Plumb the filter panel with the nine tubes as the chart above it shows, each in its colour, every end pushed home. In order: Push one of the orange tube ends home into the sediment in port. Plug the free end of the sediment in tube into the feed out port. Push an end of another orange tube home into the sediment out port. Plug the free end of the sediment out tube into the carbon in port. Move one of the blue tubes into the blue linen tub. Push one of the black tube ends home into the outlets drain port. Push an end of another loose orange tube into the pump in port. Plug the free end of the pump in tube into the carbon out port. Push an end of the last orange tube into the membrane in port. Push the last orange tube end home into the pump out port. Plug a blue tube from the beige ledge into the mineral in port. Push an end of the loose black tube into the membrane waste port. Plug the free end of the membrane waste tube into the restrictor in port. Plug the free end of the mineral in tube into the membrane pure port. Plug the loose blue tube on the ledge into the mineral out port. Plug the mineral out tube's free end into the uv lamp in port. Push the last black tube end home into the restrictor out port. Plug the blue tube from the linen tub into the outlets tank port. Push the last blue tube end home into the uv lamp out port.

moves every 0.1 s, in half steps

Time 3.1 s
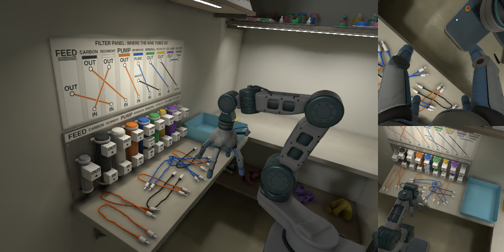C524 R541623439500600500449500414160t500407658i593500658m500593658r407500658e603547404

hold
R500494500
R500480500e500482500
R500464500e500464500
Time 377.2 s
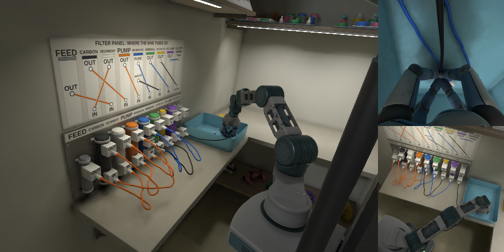C524 R574650570497595530458471586007t500483654i516500655m500509651r493500650e593562485

R501486498
R501466498502500501500
R499444494502498501500
R490422480502494504500
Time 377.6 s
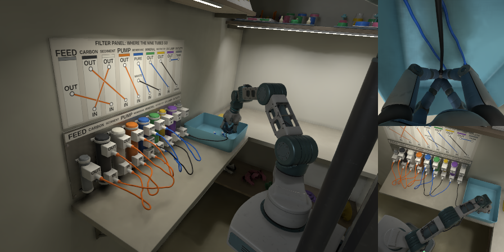C524 R574641569496595531457470585007t500483654i516500655m500509651r493500650e594558483

R482404468505488506500
R474394455507486508500
R468394447507484508500
R460406441507484508500
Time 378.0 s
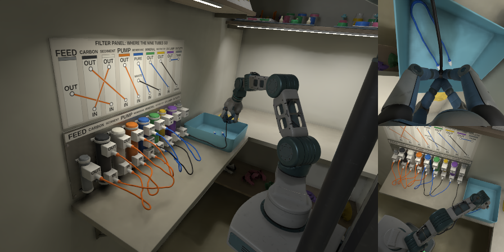C524 R568619560487593536450463578007t500483654i516500655m500509651r493500650e598546471

R451420436505482506500
R433446430505476504500
R416472422504466501500e500480452
R407488418505452496500e498486458
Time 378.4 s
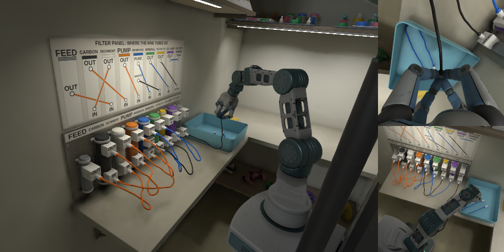C524 R552609544478591536436459565007t500483654i516500655m500509651r493500650e599539458

R405494416509442495500e494486462
R401496415513438493500e491486465
R399496414513436493500
R404496415516436492500
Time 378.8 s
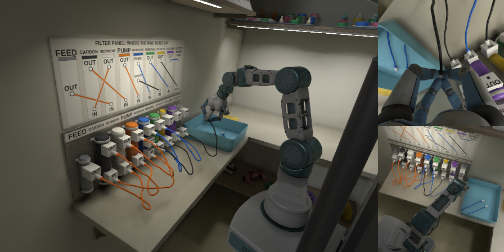C524 R531608526467589532412459525007t500483654i516500655m500509651r493500650e597536451

R404496415518436494500
R404496415519438495500
R403496417520442498500
R406496422516454499500
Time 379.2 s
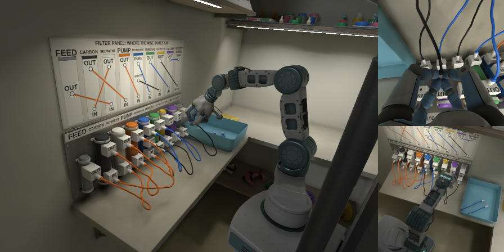C524 R511607508457586528410461479007t500483654i516500655m500509651r493500650e594534446

R413498432513468500500
R429498458507482501500
R445498483503492502500
R464498500
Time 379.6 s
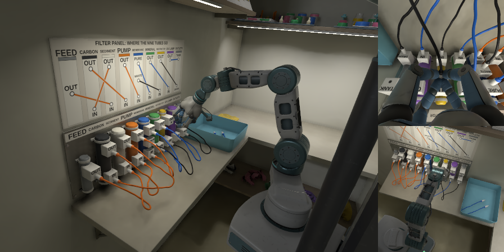C524 R496607500453584527414462467007t500483654i516500655m500509651r493500650e587535445

R479500507499500502500
R489498507
R495500504
hold
